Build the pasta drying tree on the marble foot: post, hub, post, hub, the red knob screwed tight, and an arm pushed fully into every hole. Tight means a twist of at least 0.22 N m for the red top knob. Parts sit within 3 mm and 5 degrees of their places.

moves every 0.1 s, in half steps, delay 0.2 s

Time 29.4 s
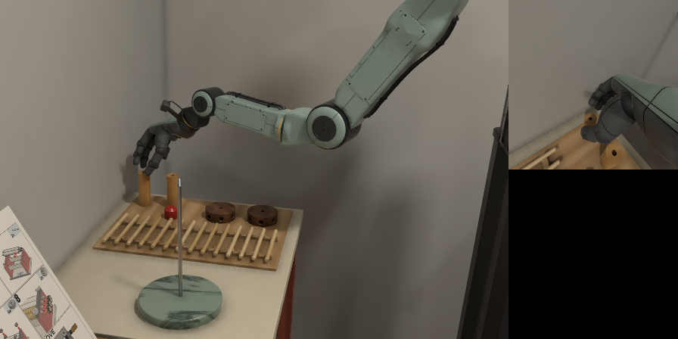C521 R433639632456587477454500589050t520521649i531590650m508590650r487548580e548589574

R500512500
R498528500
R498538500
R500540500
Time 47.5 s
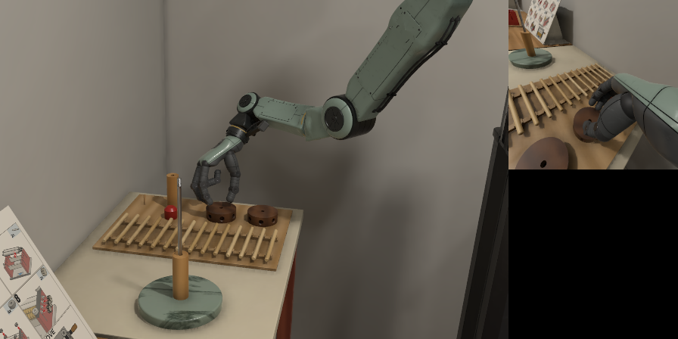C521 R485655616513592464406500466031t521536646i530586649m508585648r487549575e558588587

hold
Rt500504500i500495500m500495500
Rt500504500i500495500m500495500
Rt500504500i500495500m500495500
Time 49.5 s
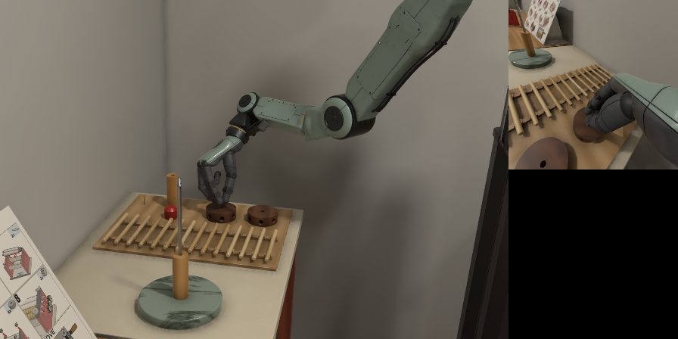C521 R485655616513592464406500466005t520543649i531566650m508567650r487548580e558588587

Rt500489500i500511499m500511500
Rt500489500i500511500m500511500
Rt500489500i500511500m500510500
Rt500489500i500511500m500510500
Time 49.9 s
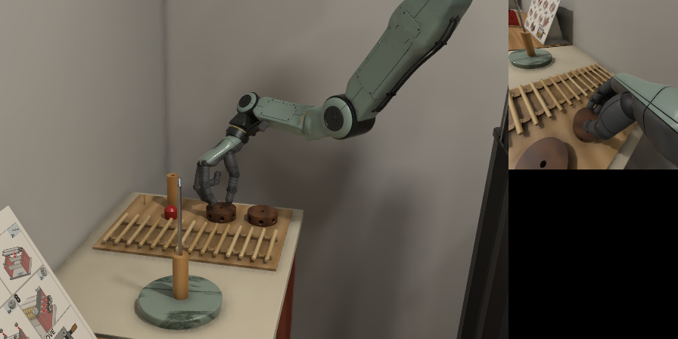C521 R485655616513592464406500466034t519530649i531583650m508583650r487548580e558587587

Rt500489500i500511500m500511500
Rt500489500i500511500m500511500
Rt500489500i500510500m500511500
Rt500489500i500510500m500510500
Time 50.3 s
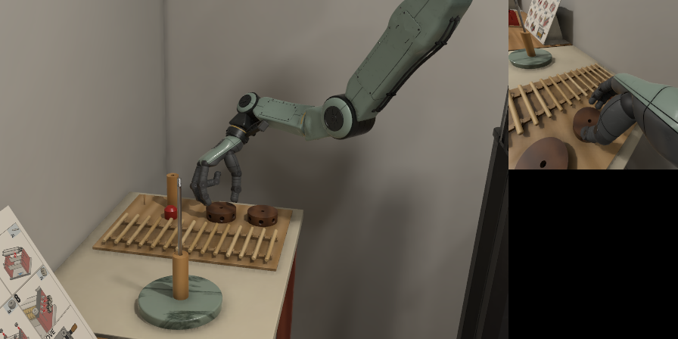C521 R485655616513592464406500466058t519518649i531595650m508595650r487548580e558587587

Rt500489500i500510500m500510500
Rt500490500i500509500m500509500
hold
hold
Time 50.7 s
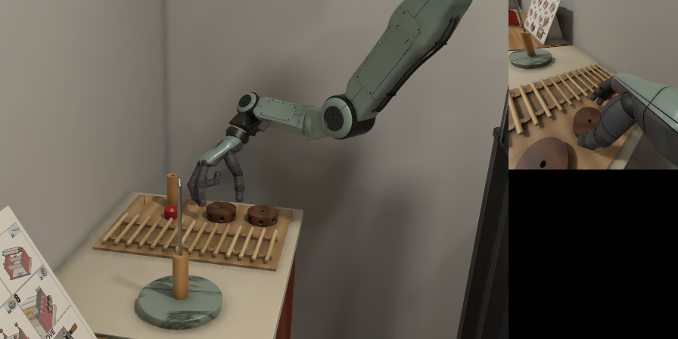C521 R485655616513592464406500466090t519502649i531611650m508610650r487548580e558588587

hold
hold
R501516502
R503530505
R503534503
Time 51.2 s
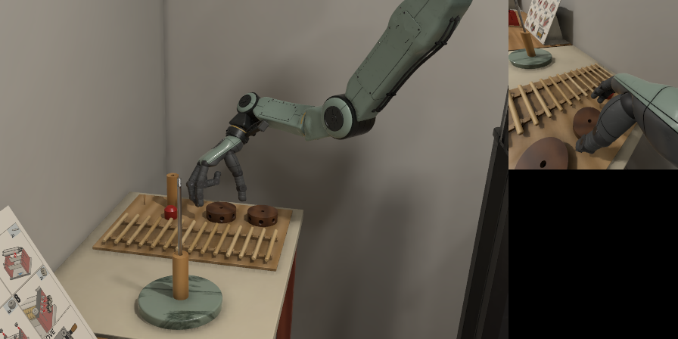C521 R485655616513592464406500466098t519497649i531614650m508614650r487548580e558587588

R502530500
R500518500500500500500
hold
R500500500
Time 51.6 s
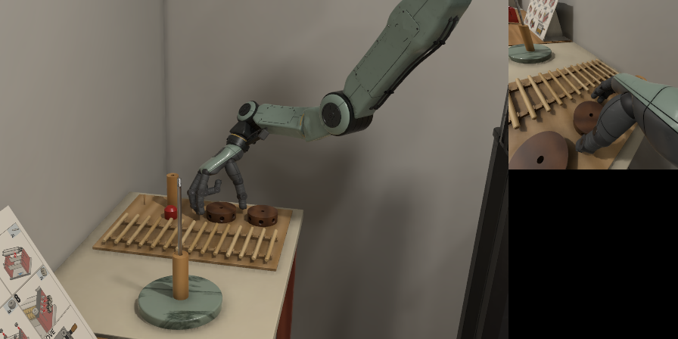C521 R485661617514592463406500466098t519497649i531614650m508614650r487548580e557586589

hold
Rt500502500i500499500m500499500
Rt500505500i500496500m500496500
Rt500505500i500496500
Rt500505500i500496500m500495500
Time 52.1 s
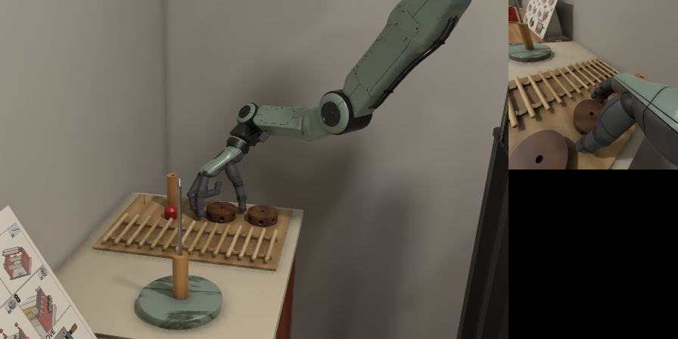C521 R485662617513592463406500466094t519500649i531613650m508613650r487548580e557586590

Rt500505500i500496500m500495500
Rt500505500i500496500m500495500
Rt500504500i500496500m500495500
Rt500504500i500496500m500495500
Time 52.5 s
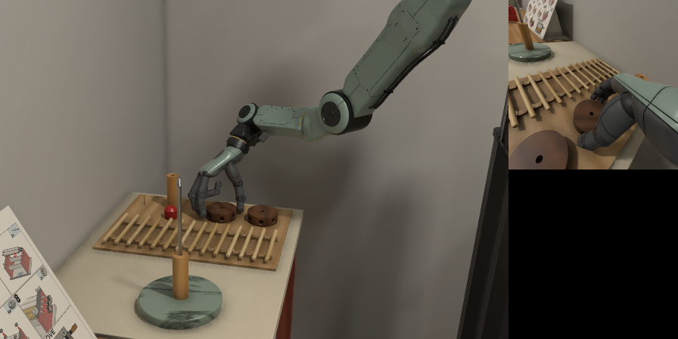C521 R485662617513592463406500466082t519506649i531607650m508607650r487548580e557586590

Rt500504500i500495500m500495500
Rt500504500i500495500m500500499
Rt500501500i500501500m500499500
Rt500509500i499497500m500495499r500500499
Rt501518499i499492500m500490499r500500496
Rt501524498i499488499m500488498
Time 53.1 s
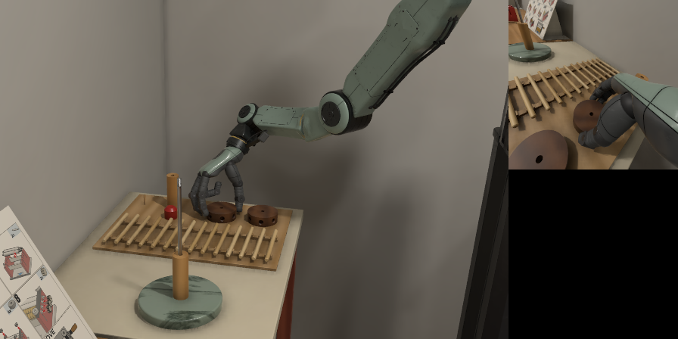C521 R485662617513592463406500466076t519509649i531603650m508603650r487548580e557586590

R500496500r500500496
R500484500t501524498i499487499m500486498r500500497
R500472500r500500497
R500466500r500501497
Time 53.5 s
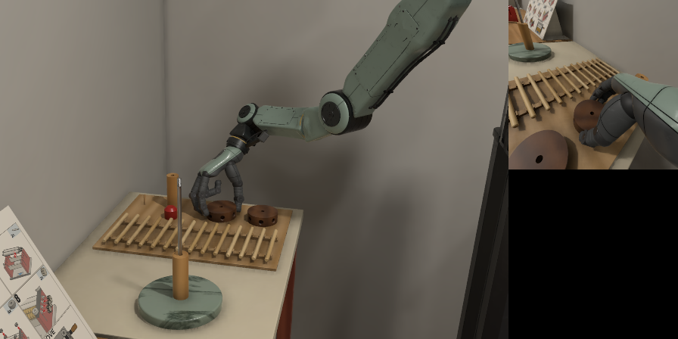C521 R485661617513592463406500466071t519512649i531602650m508601650r487549575e557586589

R500468498
R500482498r500501497
R500494500
Rr500501497
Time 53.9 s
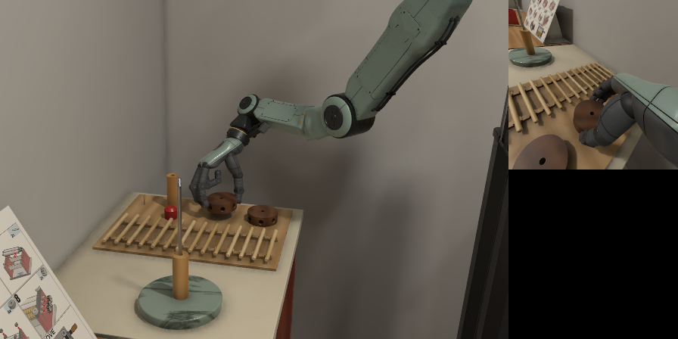C521 R485655617513592464406500466070t519512649i531601650m508601650r487549571e558587588

hold
R499496496
R496482481500502500500t502524497r500501499
R492466463500506500500
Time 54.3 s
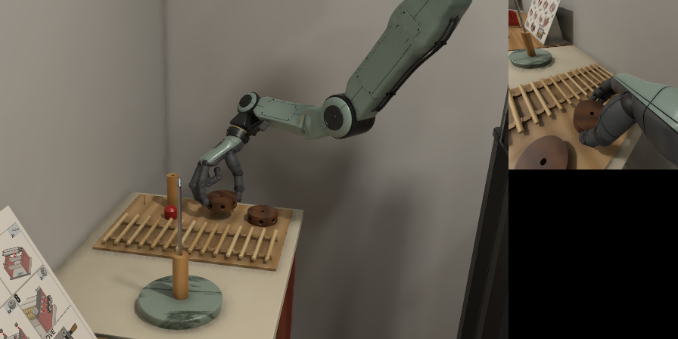C521 R485655617513592463406500466070t519512649i531601650m508601650r487551568e558587588

R489452444500508500500
R488444431500508500500
R486438423500508502500
R484434420498510501500
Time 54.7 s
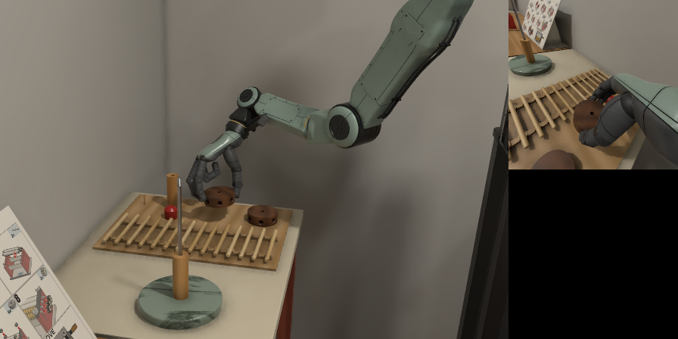C521 R483646607512592463404500471070t519512648i531601650m508601650r487551567e563594578

R485432418498510500500
R485430416498508500500
R487430417498508501500
R487430419498510501500
